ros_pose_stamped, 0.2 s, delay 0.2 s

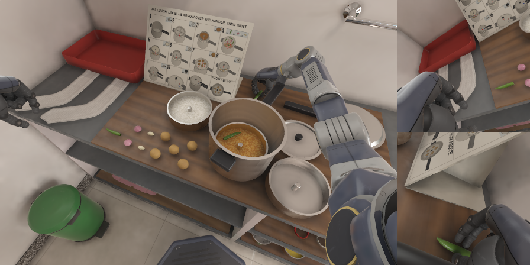R 678 -360 29, 2 1 -100, 80 60 2, 14, tips 15 32 125, 23 62 126, 6 62 125, -10 40 66, -21 39 60. L 457 342 255, 0 0 -100, -97 26 0, 15, tips 15 -26 124, 15 -68 125, 7 -43 74, -10 -41 66, -22 -39 60. Base. Head -9 54. Camera 106 -11 604, 57 -9 -82, -15 -99 0
right_pose: {position: {x: 0.6785, y: -0.3595, z: 0.0292}, orientation: {x: 0.448, y: 0.894, z: 0.010, w: 0.004}}
right_gripper: {position: 0.0143}
right_thumb: {thumb_x: 0.0149, thumb_y: 0.0324, thumb_z: 0.1247}
right_index: {index_x: 0.0235, index_y: 0.0617, index_z: 0.1256}
right_middle: {middle_x: 0.0064, middle_y: 0.0618, middle_z: 0.1254}
right_ring: {ring_x: -0.0096, ring_y: 0.0398, ring_z: 0.0660}
right_little: {little_x: -0.0214, little_y: 0.0391, little_z: 0.0597}
left_pose: {position: {x: 0.4572, y: 0.3418, z: 0.2551}, orientation: {x: -0.608, y: 0.794, z: 0.001, w: 0.001}}
left_gripper: {position: 0.0147}
left_thumb: {thumb_x: 0.0152, thumb_y: -0.0258, thumb_z: 0.1244}
left_index: {index_x: 0.0152, index_y: -0.0677, index_z: 0.1252}
left_middle: {middle_x: 0.0067, middle_y: -0.0434, middle_z: 0.0741}
left_ring: {ring_x: -0.0100, ring_y: -0.0406, ring_z: 0.0656}
left_little: {little_x: -0.0216, little_y: -0.0395, little_z: 0.0596}
base: {forward: 0.0000, left: 0.0000, turn_left: 0.000}
head: {pan: -0.148, tilt: 0.951}

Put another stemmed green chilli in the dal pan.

right_gripper: {position: 0.0000}
right_thumb: {thumb_x: 0.0150, thumb_y: 0.0414, thumb_z: 0.1248}
right_index: {index_x: 0.0236, index_y: 0.0521, index_z: 0.1258}
right_middle: {middle_x: 0.0064, middle_y: 0.0531, middle_z: 0.1255}
right_ring: {ring_x: -0.0097, ring_y: 0.0400, ring_z: 0.0655}
right_little: {little_x: -0.0211, little_y: 0.0393, little_z: 0.0600}
left_pose: {position: {x: 0.4573, y: 0.3420, z: 0.2550}, orientation: {x: -0.608, y: 0.794, z: 0.001, w: 0.001}}
left_thumb: {thumb_x: 0.0153, thumb_y: -0.0259, thumb_z: 0.1244}
left_index: {index_x: 0.0154, index_y: -0.0675, index_z: 0.1250}
left_middle: {middle_x: 0.0066, middle_y: -0.0435, middle_z: 0.0743}
left_ring: {ring_x: -0.0101, ring_y: -0.0407, ring_z: 0.0647}
left_little: {little_x: -0.0214, little_y: -0.0395, little_z: 0.0598}
head: {pan: -0.146, tilt: 0.951}
